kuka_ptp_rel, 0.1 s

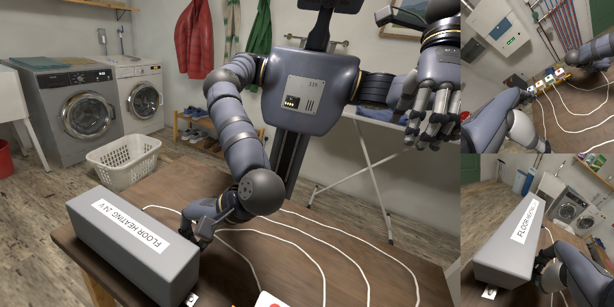R joints 90 -4 -117 40 -92 103 -28, 638 -115 53, 10 -4 -99, -32 -95 0, 7, tips 14 36 124, 24 58 126, 6 58 125, -10 43 56, -22 42 51. L joints 111 55 -73 122 84 -98 66, 455 197 341, 0 0 -100, -100 0 0, 96, tips 15 12 123, 21 -106 124, 4 -106 125, -13 -107 122, -28 -104 102. Torso joints 655. Base. Camera 910 25 459, -83 -26 -50, -36 93 11

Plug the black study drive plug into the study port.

R: PTP_REL {A1 -0.25, A2 -0.48, A3 -0.02, A4 -1.21, A5 0.06, A6 0.19, A7 -0.49}
R: GRIP(0.0)
R: SET_thumb({thumb_x 0.5, thumb_y 4.1, thumb_z -3.0})
R: SET_index({index_x -0.6, index_y -2.7, index_z -1.1})
R: SET_middle({middle_x -0.3, middle_y -2.0, middle_z -1.4})
